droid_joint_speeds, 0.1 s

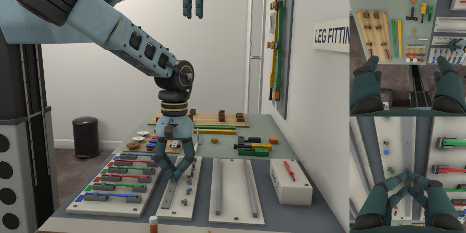R joints 72 52 -109 101 71 -61 -124, 419 -235 20, 0 0 -100, -100 0 0, 0, tips 19 -7 131, 19 7 131, -19 8 131, -19 -7 131. L joints 115 39 -92 102 -68 99 -25, 434 125 395, 0 0 -100, 0 -100 0, 112, tips 19 66 131, 19 -66 131, -19 -66 131, -19 66 131. Torso joints 784. Base. Camera 515 -957 316, -13 97 -23, 99 13 -1

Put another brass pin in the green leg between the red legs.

[0.10, 0.21, 0.04, 0.36, -0.02, -0.16, 0.27, 1.00, 0.000, 0.000, 0.000, 0.000, 0.000, 0.000, 0.000, 0.000, 0.000, 0.000, 0.000, 0.000, 0.00, 0.01, 0.00, 0.01, 0.00, 0.00, 0.01, 0.00, 0.000, 0.000, 0.000, 0.000, 0.000, 0.000, 0.000, 0.000, 0.000, 0.000, 0.000, 0.000, 0.000, 0.000, 0.000, 0.00]
